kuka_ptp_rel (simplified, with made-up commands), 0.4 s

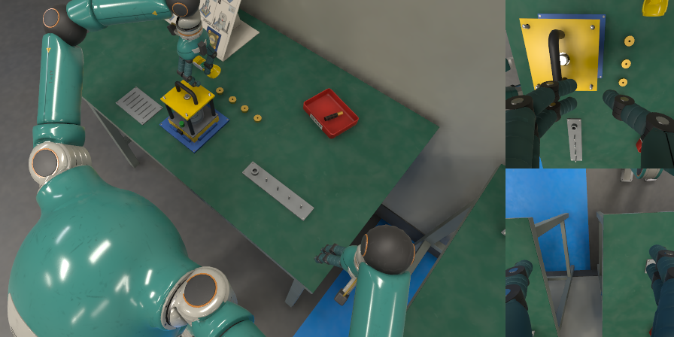R joints 115 127 -55 119 122 -108 -61, 322 -427 203, 1 1 -100, 0 100 1, 126, tips 0 -75 146, 12 74 147, -12 74 147. L joints 145 71 -86 94 -63 100 53, 509 183 209, 0 -1 -100, 100 -6 0, 28, tips 0 24 145, 12 -22 146, -12 -22 146. Torso joints 322. Base. Camera 98 -376 968, 33 31 -89, 65 -76 -2

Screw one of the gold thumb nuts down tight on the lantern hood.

R: PTP_REL {A1 0.01, A2 -0.02, A3 0.04, A4 0.02, A5 0.02, A6 -0.03, A7 0.05}
L: PTP_REL {A1 -4.98, A2 -11.87, A3 -3.67, A4 -13.17, A5 -4.06, A6 -5.70, A7 -6.04}
L: GRIP(28.8)
